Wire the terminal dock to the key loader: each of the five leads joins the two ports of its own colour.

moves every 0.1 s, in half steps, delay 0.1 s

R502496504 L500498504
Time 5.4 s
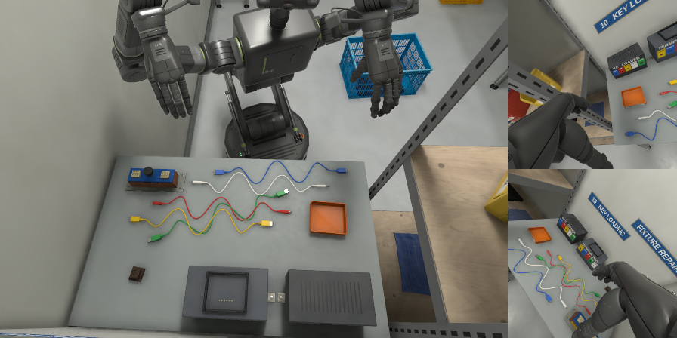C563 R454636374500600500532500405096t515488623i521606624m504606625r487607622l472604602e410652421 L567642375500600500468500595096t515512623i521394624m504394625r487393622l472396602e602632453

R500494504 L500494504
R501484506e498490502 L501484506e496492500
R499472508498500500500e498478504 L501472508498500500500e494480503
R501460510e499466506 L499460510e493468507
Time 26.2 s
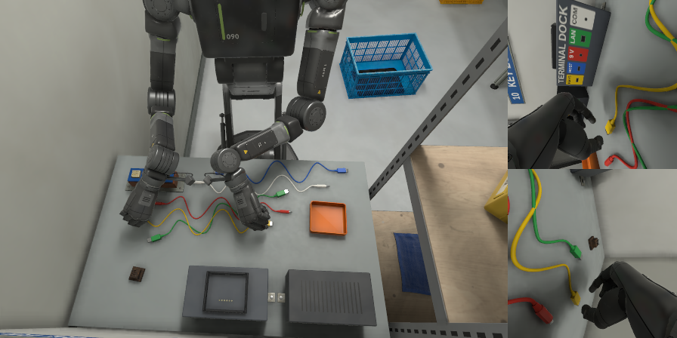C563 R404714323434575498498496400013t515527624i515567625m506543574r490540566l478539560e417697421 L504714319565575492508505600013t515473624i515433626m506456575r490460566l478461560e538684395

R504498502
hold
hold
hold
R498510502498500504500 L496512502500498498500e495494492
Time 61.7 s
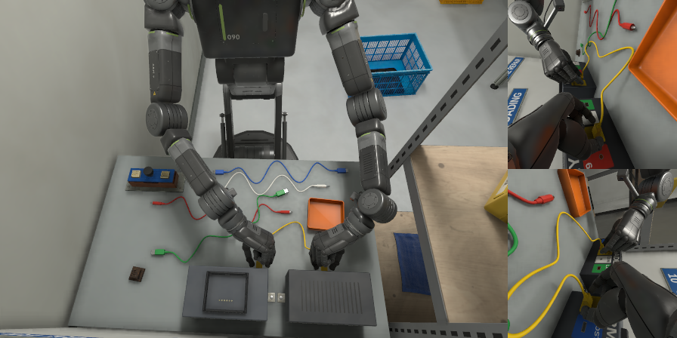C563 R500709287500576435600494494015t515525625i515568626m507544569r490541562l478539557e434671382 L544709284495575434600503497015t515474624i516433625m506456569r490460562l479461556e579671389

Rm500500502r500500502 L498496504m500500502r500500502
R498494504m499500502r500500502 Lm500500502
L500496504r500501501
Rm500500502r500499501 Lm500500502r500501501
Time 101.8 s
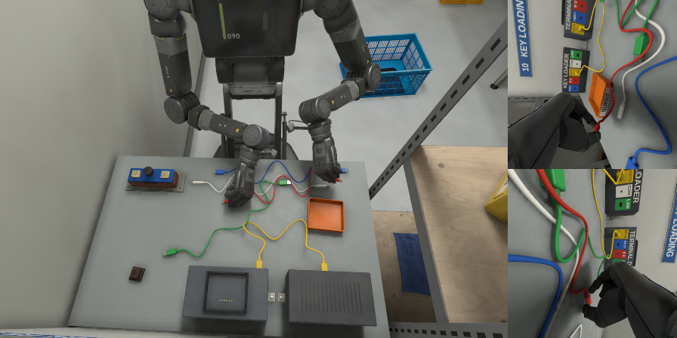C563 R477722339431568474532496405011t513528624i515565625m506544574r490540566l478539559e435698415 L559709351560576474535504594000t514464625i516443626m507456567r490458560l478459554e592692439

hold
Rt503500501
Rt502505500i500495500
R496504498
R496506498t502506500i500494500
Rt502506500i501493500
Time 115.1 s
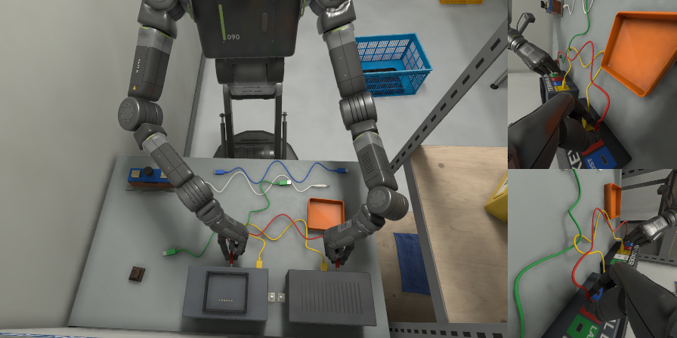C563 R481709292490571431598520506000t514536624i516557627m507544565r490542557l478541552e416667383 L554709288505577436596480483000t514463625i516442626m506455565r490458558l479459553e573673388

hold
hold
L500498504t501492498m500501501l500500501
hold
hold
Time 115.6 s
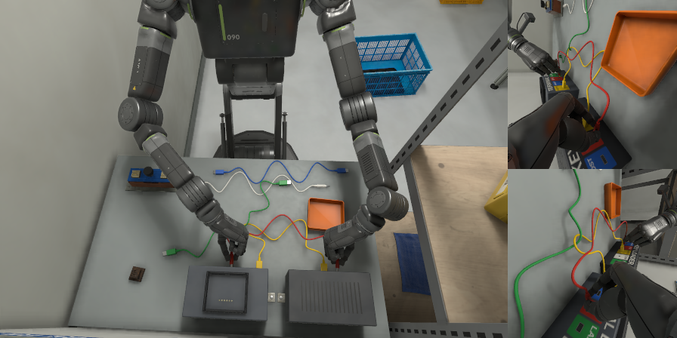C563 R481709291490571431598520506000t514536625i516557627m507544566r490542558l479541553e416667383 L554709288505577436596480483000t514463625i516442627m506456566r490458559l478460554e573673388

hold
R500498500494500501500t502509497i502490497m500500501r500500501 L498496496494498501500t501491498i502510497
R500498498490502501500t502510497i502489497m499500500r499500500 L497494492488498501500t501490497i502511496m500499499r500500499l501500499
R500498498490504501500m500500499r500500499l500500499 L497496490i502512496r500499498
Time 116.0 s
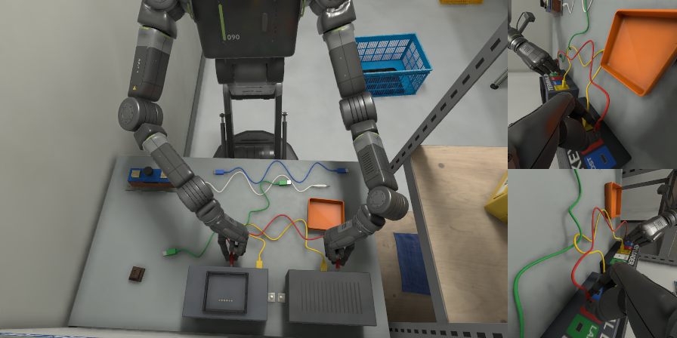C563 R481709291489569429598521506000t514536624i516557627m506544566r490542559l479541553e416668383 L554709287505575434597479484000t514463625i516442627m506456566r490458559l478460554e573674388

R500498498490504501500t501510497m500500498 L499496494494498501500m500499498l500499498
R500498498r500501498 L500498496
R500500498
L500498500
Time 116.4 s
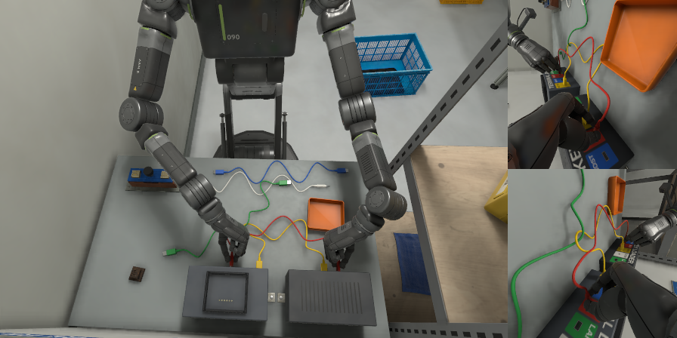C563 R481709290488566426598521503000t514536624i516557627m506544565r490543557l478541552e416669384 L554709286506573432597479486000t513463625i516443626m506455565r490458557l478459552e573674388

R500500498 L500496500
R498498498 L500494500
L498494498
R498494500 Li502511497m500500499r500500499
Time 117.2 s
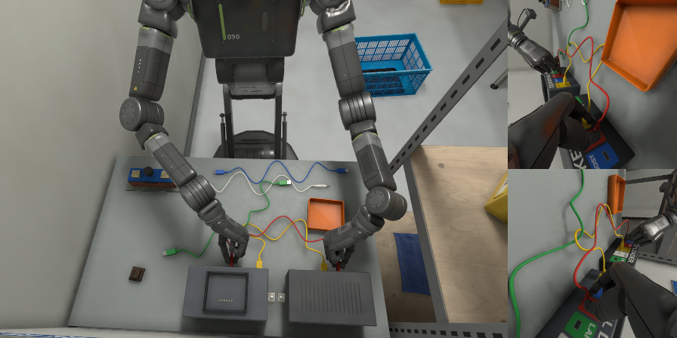C563 R481709289488566426598521503000t514536624i516557627m506544564r490543557l478541552e417668383 L554709286506573432597479486000t514463625i516443627m506455564r490457556l478459551e573673388

R498498498t501511497i501488496m500501499l500501499 L499496494t502481493i503518493
R498500496t502513496i502486495r500500499 Lt501480493i503520492r500500499
R497500494t502511497i502488496
Rt501513496i502487496m500500499
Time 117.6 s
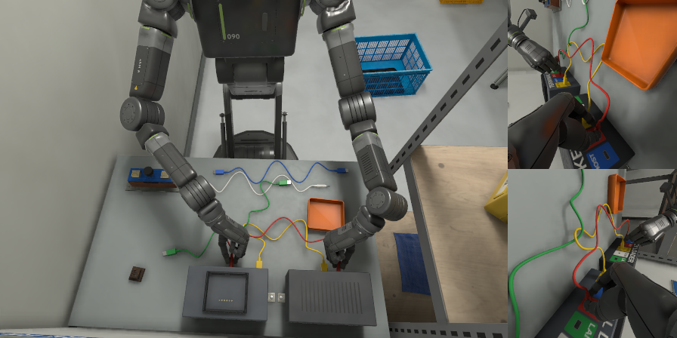C563 R481709289488566426598521503000t515536625i516556627m506545564r490543556l478542551e417668383 L554709286505573432597479485000t514463625i516444626m506455563r490457556l478459551e572673387

Rt501515495i502485495
Rt501516494i503483494
Rt501518494i503481493
Rt501519493i503480492
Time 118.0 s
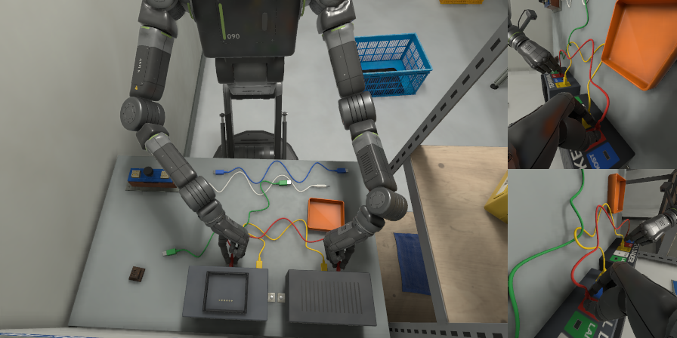C563 R481709289488566426598521503000t515537624i516557627m506545563r490543556l478542551e417668383 L554709286505573432597479485000t514463625i516444626m506455563r490457556l478459551e572673387

hold
R500496496i504480492
hold
hold
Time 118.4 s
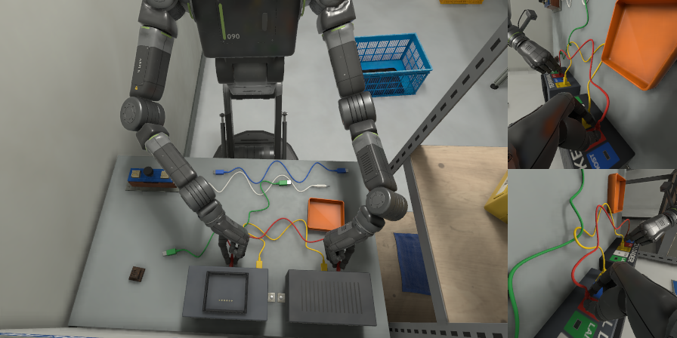C563 R481709289488566426598522503000t515537624i521556627m506545563r490543556l478542551e417668383 L554709286505573432597479485000t514463625i516444626m506455563r490457556l478459551e572673387

R500502498
hold
hold
hold
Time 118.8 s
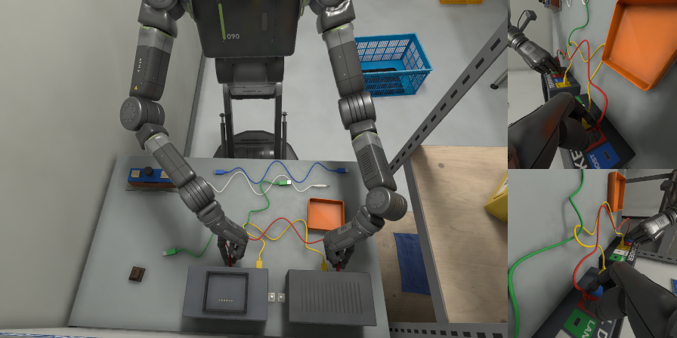C563 R480709288487566426598522502000t515537624i524555627m506545563r490543556l478542551e417668383 L554709286506573432597479486000t514463625i516444626m506455563r490457556l478459551e572673387

Rt503519493i496481492 L498500502
L499500508t501482493i503518493
R502502500i495480491 L501500514t501483494i503517494
Rt504519493i492480491 L502498516t501486495i502514495
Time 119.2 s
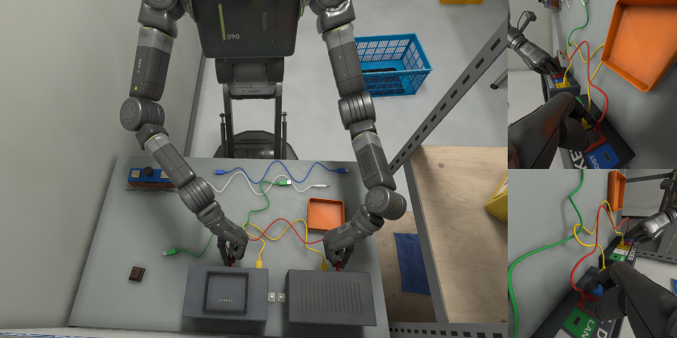C563 R480709288487566426598521502000t516537624i526555627m506545563r490543556l478542551e417668383 L553709286506573432597479486000t513462625i517443627m506455563r490457556l478459551e573674389

L501498514t502491497i500510496
Ri503482493 Lt503492498i500508497m500500501r500500501l501500501
Lm500500502r500501502
Lm500501502l501501502
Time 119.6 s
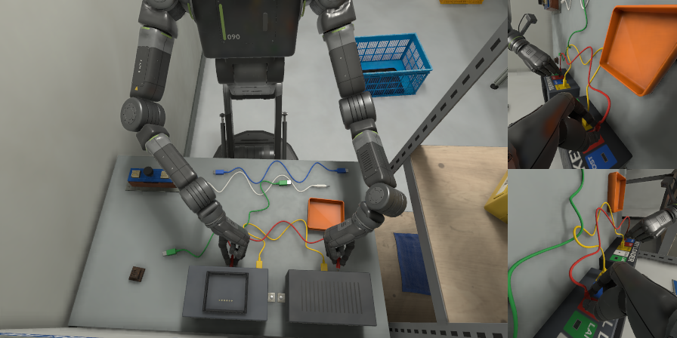C563 R481709288488566426598522503000t518537625i520556627m506545563r490543556l478542551e417668383 L554709288506573432597479486000t513463625i516443626m506455564r490457557l478459551e574675390

Rt502519493i500480492 Lm500501502r500501502
hold
Rt501517494i496482492
Rt502519493i492480491
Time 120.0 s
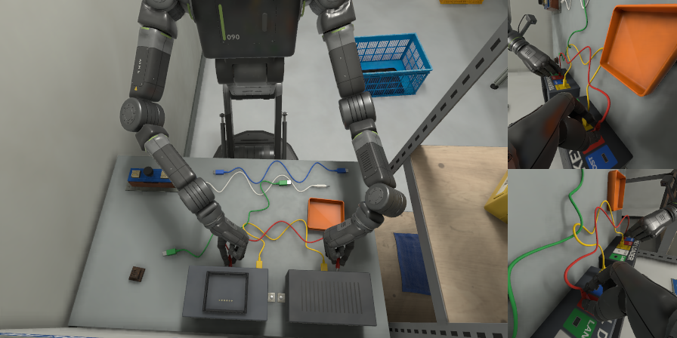C563 R480709288488566426598521502000t518536625i527554627m506545563r490543556l478542551e417668383 L554709288506573432597479486000t513463625i516443626m506456566r490458559l479460553e574675390

Rt503520492 L498496502
Ri499481492
Ri501482493
L498498502m500500501r500500501l500500501
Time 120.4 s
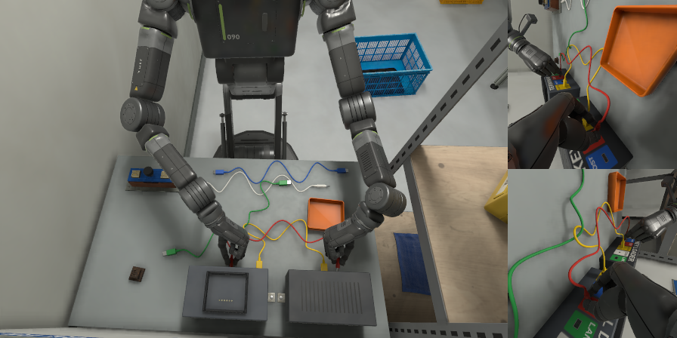C563 R481710288488566426598522503000t517537624i516556626m506545563r490543556l478542551e417668383 L554709288506573432597479486000t513463625i516443626m506456566r490458559l479460553e574675390

hold
hold
L500496500496498500500t503490497i501510497r500500499
L500496496492496499500t503489497m500500499l500499499
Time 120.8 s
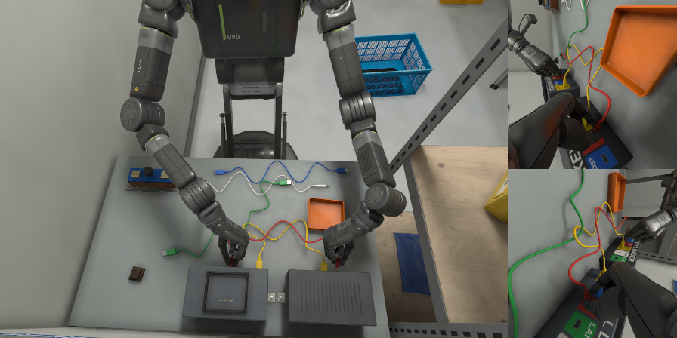C563 R481710288488566426598521503000t517537624i516557627m506545563r490543556l478542551e417668383 L554709288506573432597479486000t514463625i516443626m506456567r490458559l478460554e574676390

L497496494490496499500m500499498r500499498
L497498494l500499498
Rt503519493 L498498496
L498500498
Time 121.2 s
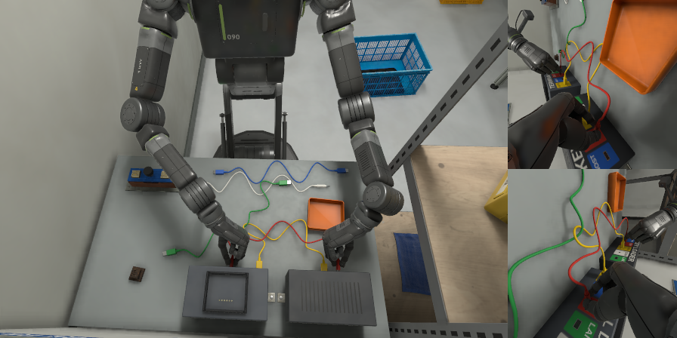C563 R481709288488566426598521503000t517537624i516557627m506545563r490543556l478542551e417668383 L554709286507570429597479489000t514463625i516442627m506455565r490457558l478459552e573677391

L498498500
L500496500
hold
L500494500
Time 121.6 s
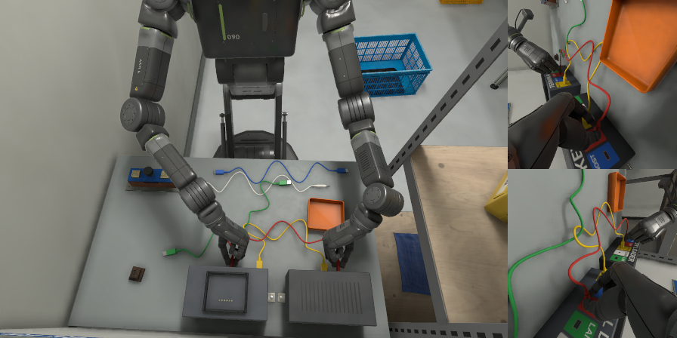C563 R481709288488566426598521503000t517537624i516557627m506545563r490543556l478542551e417668383 L554709286507570429597479489000t514463625i516442627m506455565r490457557l478459552e573676391

Rt502519493i504480492 L498496500t501490497i502512496m500500499r499500499
L496498500
L496500500
Rt501514495i497485494 L498498498
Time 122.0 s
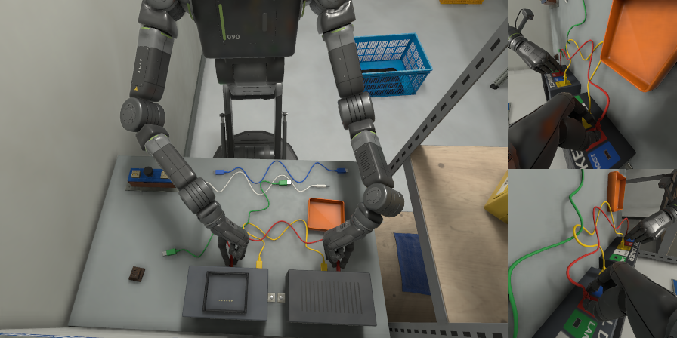C563 R480709288488566426598521503000t517537624i523556627m506545563r490543556l478542551e417668383 L553709286507570429597479489000t515463625i516443626m506455564r490457557l478458552e573676390

Rt501516494i495483493 L500498498
Rt502518493i497481492 L500496496
Rt503520492 L500498496t500488496i501513496m500500499
Rt504519493i503481493 Lt500486495i502514495
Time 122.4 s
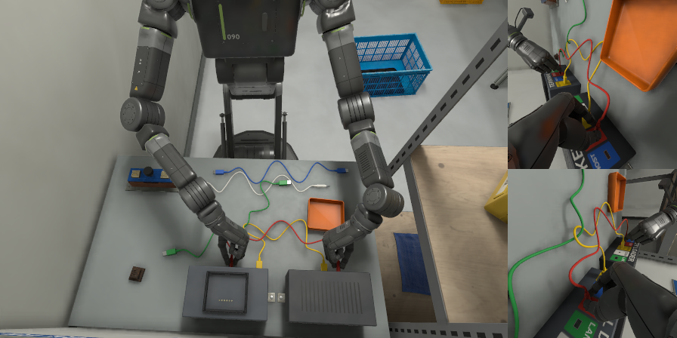C563 R481709288488566426598521503000t516537624i519556627m506545563r490543556l478542551e417668383 L554709285507570429597479489000t515463625i516443626m506455564r489457557l478458552e573676390

Rt502514496i499486495 Lt500484494i502516494
Rt501509497i499489496 Lt501483494i503518493l501500499
Rt502511496i502488496 Lt501481493i503519492r500499499
Rt502514495i502485495 Lt501480492i503520492
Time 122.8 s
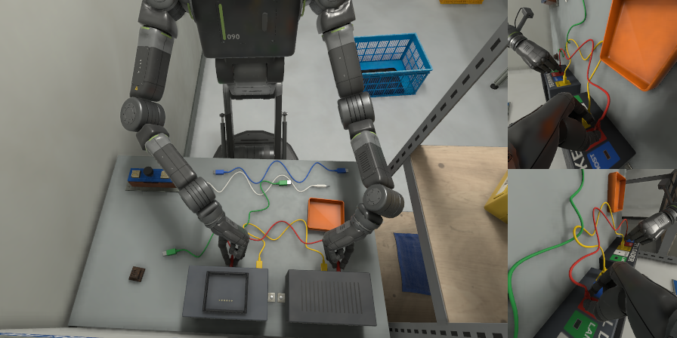C563 R481709288488566426598521503000t516537624i516557627m506545563r490543556l478542551e417668383 L554709285507570429597479489000t514463625i516443626m506455563r489457556l478459551e573676390

Rt502516494i503484494
Rt502518494i503482493 L498494496
Rt503519493i504480492
L500496496
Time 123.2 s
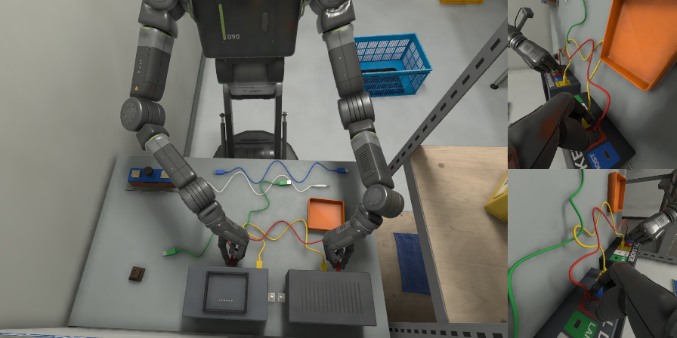C563 R481709288488566426598521503000t516537624i517557627m506545563r490543556l478542551e417668383 L554709285507570429597479489000t514462625i516443626m506455563r490457556l478458551e573675390

Rt502519493 L500498496
Rt500514495i496485494
Rt501515495i495483493
Rt502517494i497481492
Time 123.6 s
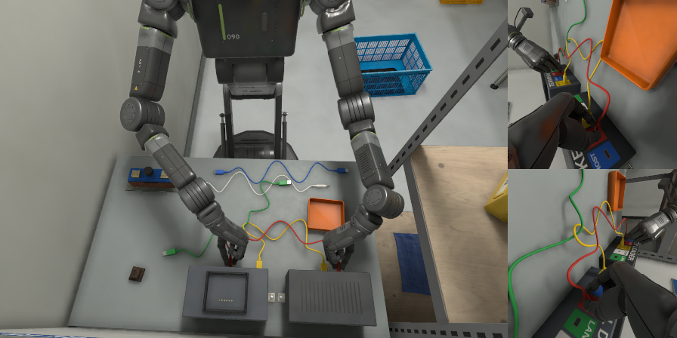C563 R480709288488566426598521503000t515537624i518556627m506545563r490543556l478542551e417668383 L554709285507570429597479489000t514462625i516443626m506455563r490457556l478458551e573675389

Rt504519493i501480492
Rt503517494i499482493 L498496500t500482494i503519493
Rt502518493i496480492 L499496506t500484494i503517493
Rt504519493i500480492 L499498512t500485495i503517494
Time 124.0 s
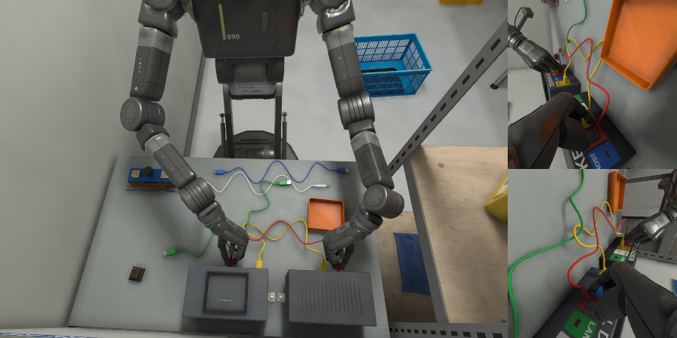C563 R481709288488566426598521503000t515537624i516557627m506545563r490543556l478542551e417668383 L554709285507570429597479489000t514463625i516443626m506455563r490457556l478458551e573676390

Ri503481493 L500498518t500486496i502515495m500500499
Ri500480492 L500498520t501486495
Rt502519493i498479491 Lt501487496i502514495
Ri501480492 L499496506t502491497i502510496
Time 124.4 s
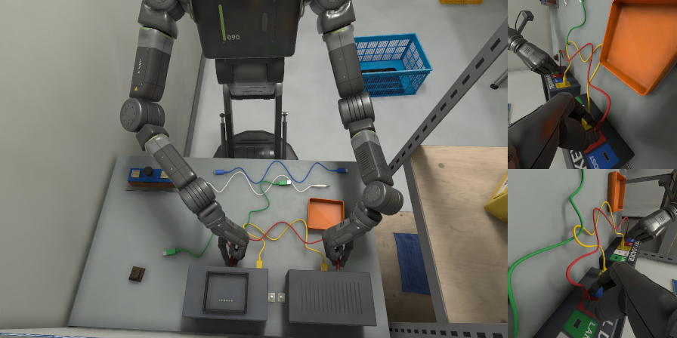C563 R481709288488566426598521503000t516537624i516557627m506545563r490543556l478542551e417668383 L554709288507570429597479489000t512463625i516443626m506455562r490457556l478458551e574678392

Rt503517494i503482493 Lt502493498i501508497m500500502r500501501l500500501
Rt502512496i501487495 Lt503492498m500501503r500501502l500500502
Rt502513496
Rt503515495i503485495 Lm500501502r500501502l501501502
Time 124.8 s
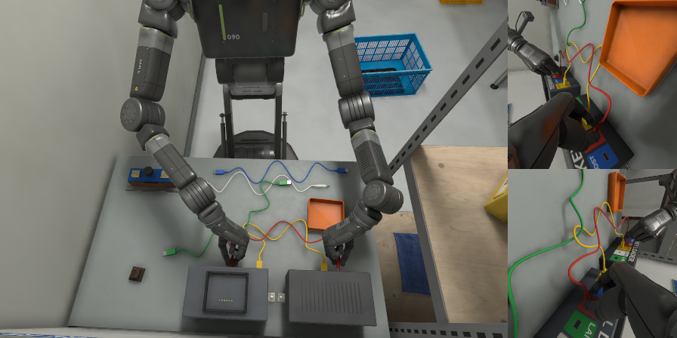C563 R481709288488566426598521503000t516537624i516557627m506545563r490543556l478542551e417668383 L554709288507570429597479489000t513463625i516443626m506456565r490458558l478459552e574678392

Rt502517494i503482494 L498498502500498500500t502490497i502510497m500500501
Rt502519493i503480492 L498498498500496502500t502489497r500500499l501500500
Rt502518493i503479492 L498500496500494502500m500499499
L497500494l500499499
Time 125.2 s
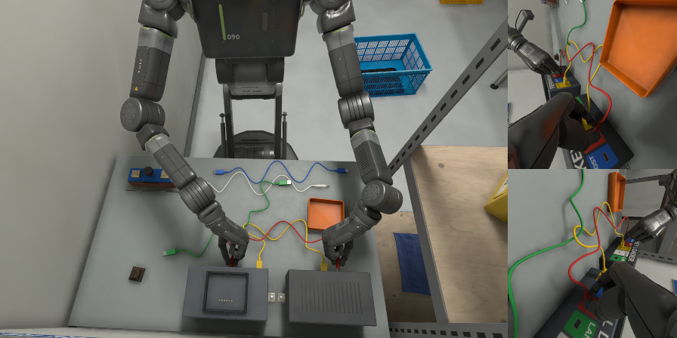C563 R481709288488566426598521503000t516538624i516557627m506545563r490543556l478542551e417668383 L554709287508570429597479491000t513463625i516443626m506456566r490458558l479459553e573678392

L498498496
Rt501514495i500483494 L498498498
Rt501509497i498488496 L500498498
hold
